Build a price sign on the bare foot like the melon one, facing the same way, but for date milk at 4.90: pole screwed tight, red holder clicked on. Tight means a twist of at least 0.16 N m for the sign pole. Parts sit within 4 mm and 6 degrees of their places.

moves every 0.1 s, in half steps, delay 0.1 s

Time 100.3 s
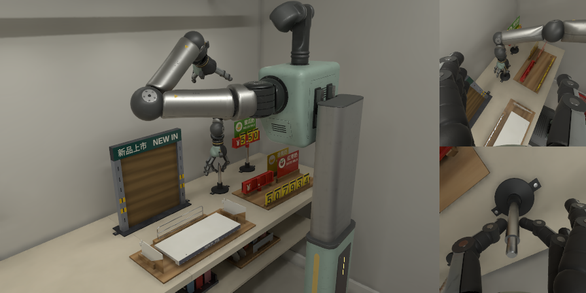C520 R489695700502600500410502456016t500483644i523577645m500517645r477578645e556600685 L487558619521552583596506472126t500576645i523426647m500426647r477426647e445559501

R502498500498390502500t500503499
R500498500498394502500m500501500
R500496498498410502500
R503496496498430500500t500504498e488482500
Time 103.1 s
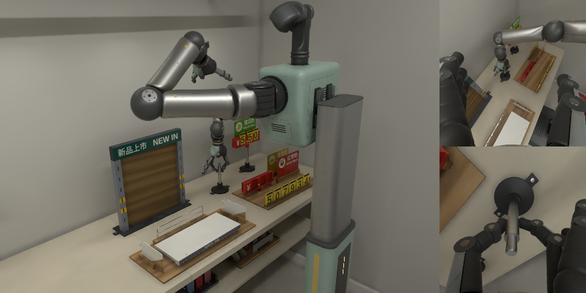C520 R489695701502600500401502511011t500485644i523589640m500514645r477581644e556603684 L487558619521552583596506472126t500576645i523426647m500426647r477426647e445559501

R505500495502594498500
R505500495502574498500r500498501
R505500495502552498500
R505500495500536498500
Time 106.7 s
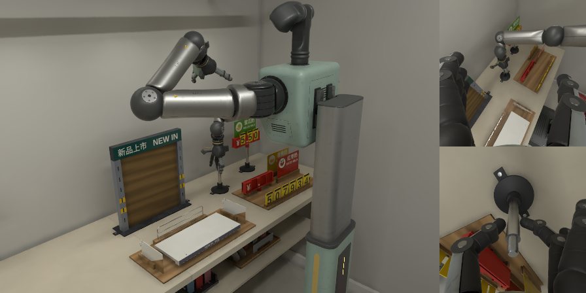C520 R489695701501600500467501594027t500477644i523592638m500522646r477583642e557607682 L486558619521552583596506472126t500576645i523426647m500426647r477426647e445559501

Rt500488501r500513491
Ri500507494r500512492
Rt500496500i500508493r500510493
Ri500507494r500507495
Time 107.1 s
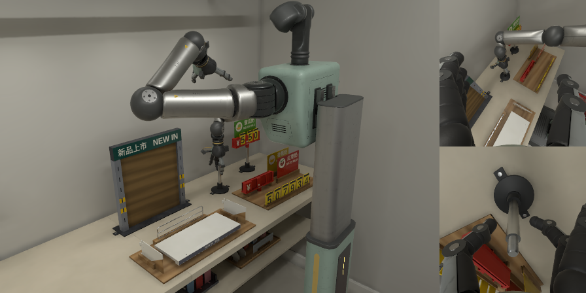C520 R489695701501600500467501594049t500466645i523599633m500533646r477600632e557607682 L487558619521552583596506472126t500576645i523426647m500426647r477426647e445559502

Ri500504496
R502496498
R502492498r500501499
R502478498r500502498
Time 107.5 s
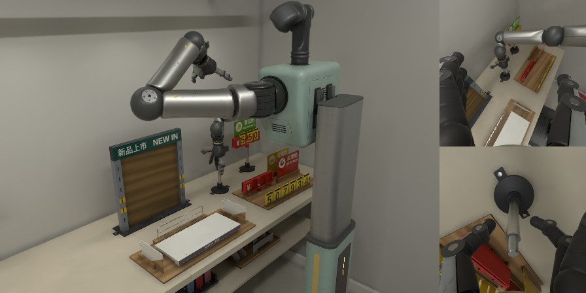C520 R489694701501600500467501594050t500466645i523599632m500533646r477601631e557607682 L487558619521552583596506472126t500576645i523426647m500426647r477426647e445559502

R502462502503500505500i500502498e511486518
R502446502508496513500e540478543
R504438499511492520500e562476553
R515436496512490524500i500502498e579482551
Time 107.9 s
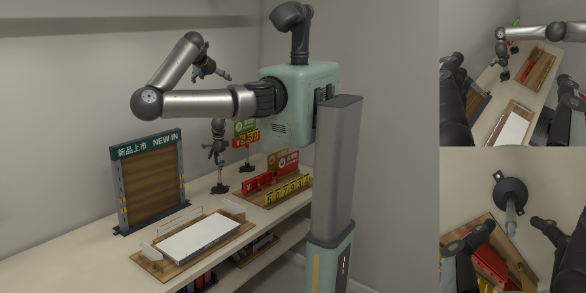C520 R489682701491599506464491593050t500466645i523598633m500533646r477601631e566604690 L486558619521552583596506472126t500576645i523426647m500426647r477426647e445559501

R523436496516488529500e594492546
R548460492516484529500
R575488488516482529500i500503498
R595512487512480526500
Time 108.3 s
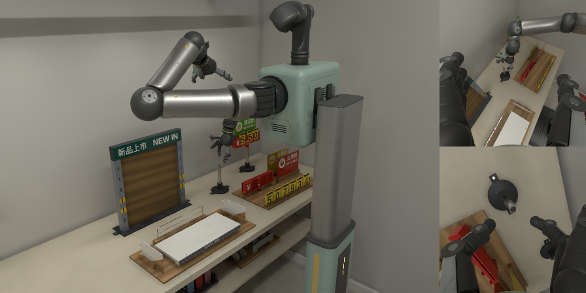C520 R498676700471595515458474587050t500466645i523597634m500533646r477601631e593604698 L486558619521552583596506472126t500576645i523426647m500426647r477426647e445559501

R606524487505478521500i500504497
R609528488496476512500i500504496
R607528489489476502500
R599528490481480495500i500503497
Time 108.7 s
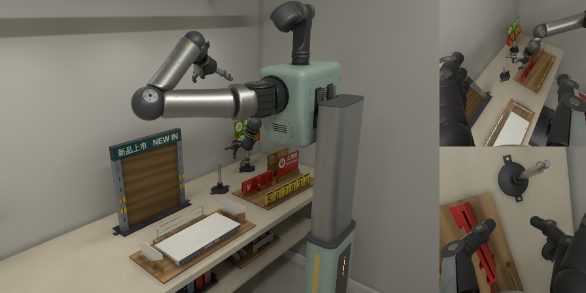C520 R523682697461592506445472579050t500466645i523599632m500533646r477601631e623601698 L487558619521552583596507472126t500576645i523426647m500426647r477426647e445559501

R591528491474482488500
R579532491472484485500
R564536492476486488500
R543542495483492491500
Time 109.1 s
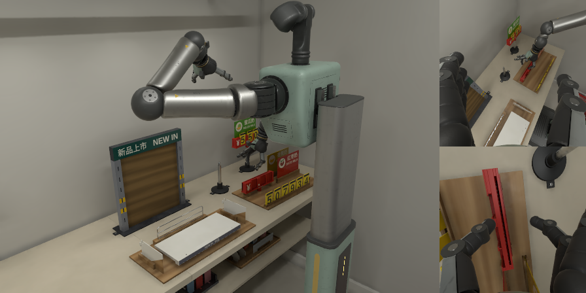C520 R538689695470594486435490576050t500466645i523600632m500533646r477601631e630597697 L487558619521552583596506472126t500576645i523426647m500426647r477426647e445559502

R525544496491496494500i500504496
R511536496494498497500
R502526498
R500514498e489504502
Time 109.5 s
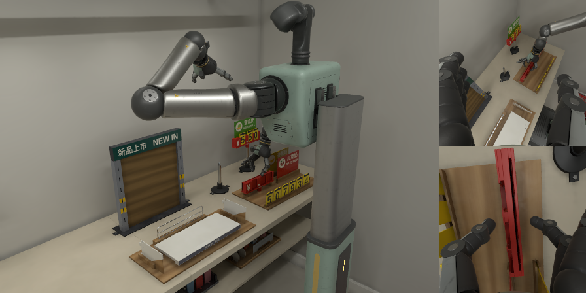C520 R541697695473594481434496575050t500466645i523600632m500533646r477601631e629600697 L487558619521552583596506472126t500576645i523426647m500426647r477426647e445559502

hold
hold
hold
hold
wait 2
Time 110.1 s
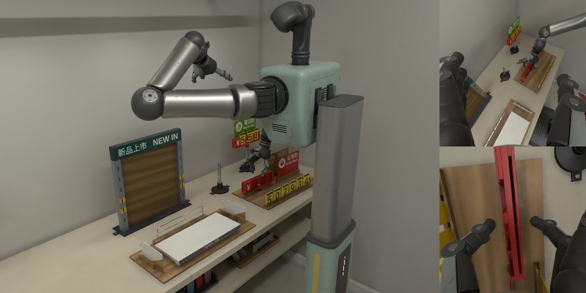C520 R541698695473594481434496575050t500466645i523600632m500533646r477601631e628600697 L487558619521552583596506472126t500576645i523426647m500426647r477426647e445559502

R502500500
hold
hold
R503510496t500501500i500503497m500499500r500502498
R505524495500498502500t500505500m500496500
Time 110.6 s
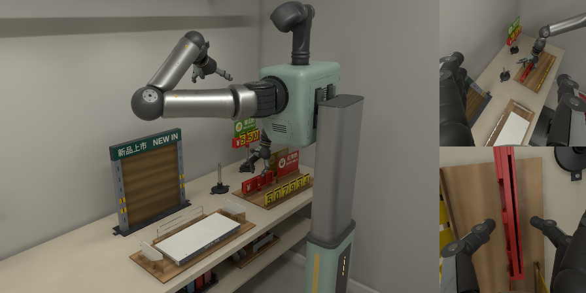C520 R541699695473594481434496575050t500466645i523600632m500533646r477601631e628600697 L487558619521552583596506472126t500576645i523426647m500426647r477426647e445559502

R505534495m500495500
R505536497t500505500i500503497m500495500
R503528496t500505500m500495500
R502518498502498500500t500505500m500495500
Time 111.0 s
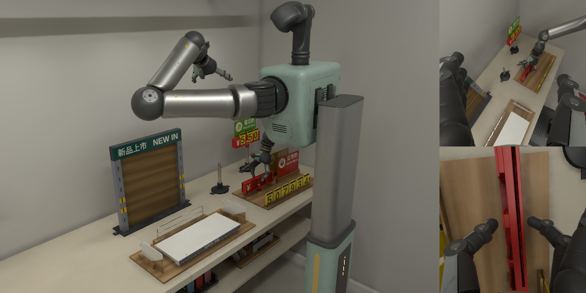C520 R541706694472594480433496574039t500471645i523599632m500528646r477600631e627603696 L487558619521552583596506472126t500576645i523426647m500426647r477426647e445559502

R502508498t500505500m500495500
Rt500505500m500495500
Rt500505500m500495500
Rt500505500m500495500
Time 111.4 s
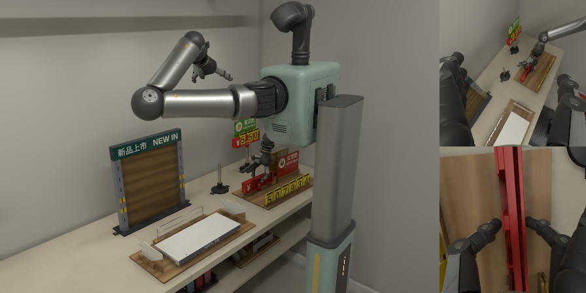C520 R541707694472594480432495574029t500476645i523599632m500522647r477600631e627604695 L487558619521552583596506472126t500576645i523426647m500426647r477426647e445559502

Rt500505500m500501500
Rt500502499m500496499
Rt500513495i500501499m500479492r500500499
Rt500522490i500498501m500465483r500497502
Rt500527487i500495504m500459477r500494505
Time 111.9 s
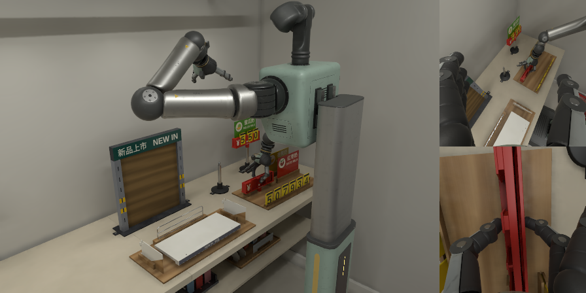C520 R541708694472594481432495574023t500479644i523597634m500520646r477598634e627604695 L487558619521552583596506472126t500576645i523426647m500426647r477426647e445559502

Ri500495504r500494504
Ri500496503r500496503
R500486498i500497502r500497502
R500472498r500494504
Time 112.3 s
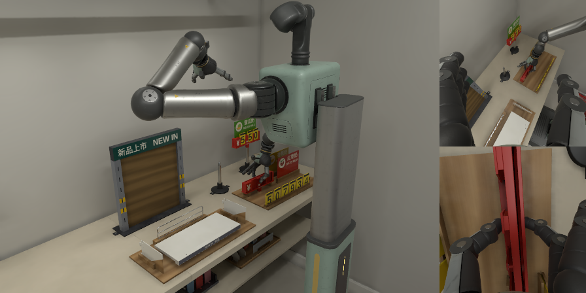C520 R541707694472594481432495574022t500480644i523591639m500520646r477591638e627604695 L487558619521552583596506472126t500576645i523426647m500426647r477426647e445559502

R498452498r500496503
R496436499i500498501r500496502
R484420499
R470410497498498500500i500497502r500500499
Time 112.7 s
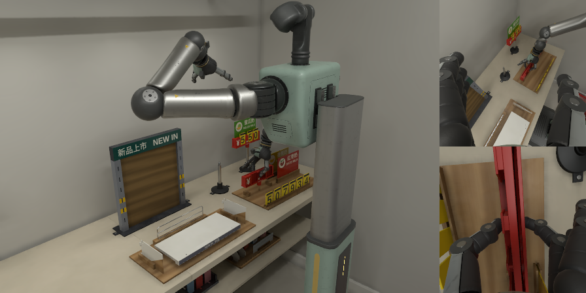C520 R540694694472594481432495574022t500480644i523588640m500520646r477586642e629598697 L487558619521552583596506472126t500576645i523426647m500426647r477426647e445559502

R448410495i500496502r500497502
R430420495r500495503
R416432492500496498500e420502517
R410444493i500497501r500498501e408502515
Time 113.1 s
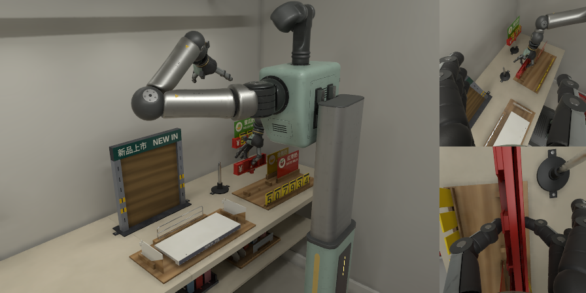C520 R527677694473594480431496572022t500480644i523584643m500520646r477582644e618597701 L487558619521552583596506472126t500576645i523426647m500426647r477426647e445559502

R410452493e406490515
R416456494500498500500i500496502r500499500e410472516
R426460496500498500500i500496502r500499500e419466513
R436466496500498500500e428466508
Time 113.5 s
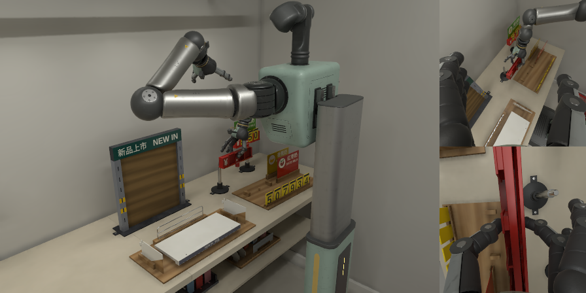C520 R508668693474594480430496571022t500480644i523580644m500520646r477581644e600592704 L487558619521552583596506472126t500576645i523426647m500426647r477426647e445559502

R448472495r500498501e440472504
R458474497e453480500
R468480497e464482500
R478486498e474484500
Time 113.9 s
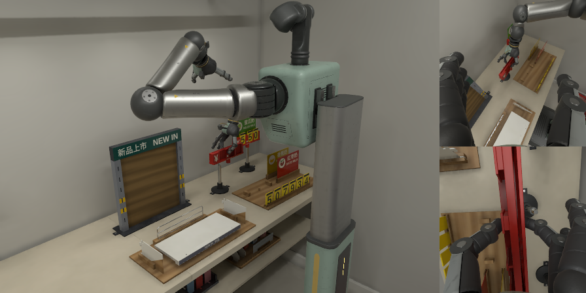C520 R498663692475595479429496571022t500480644i523578645m500520646r477579645e590587704 L487558619521552583596506472126t500576645i523426647m500426647r477426647e445559502

R488490498e484490499
Re492498499
hold
hold
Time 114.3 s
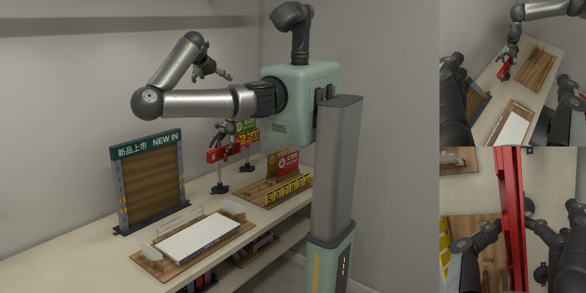C520 R497662692475595480429496571022t500480644i523578645m500520646r477579645e588586704 L487558619521552583596506472126t500576645i523426647m500426647r477426647e445559502

R495498507
R485498518
R477496527502498502500
R472498532
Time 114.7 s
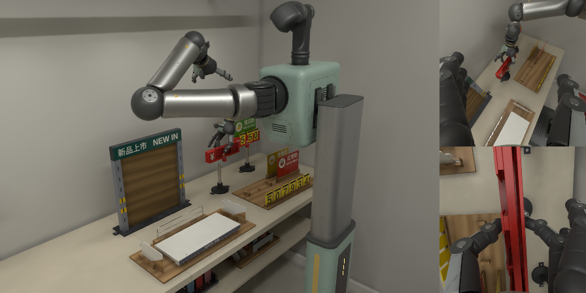C520 R493662697474594480429495570022t500480644i523578645m500520646r477579645e585586704 L487558619521552583596506472126t500576645i523426647m500426647r477426647e445559502

R473504530
R480510525502500500500
R490514514
R497514506
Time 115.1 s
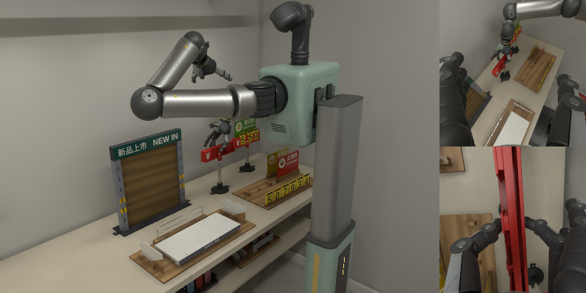C520 R488665702474595480429495570022t500480644i523578645m500520646r477579645e579586702 L486558619521552583596506472126t500576645i523426647m500426647r477426647e445559502

R502512498
R502508498
R502508498
R502506498
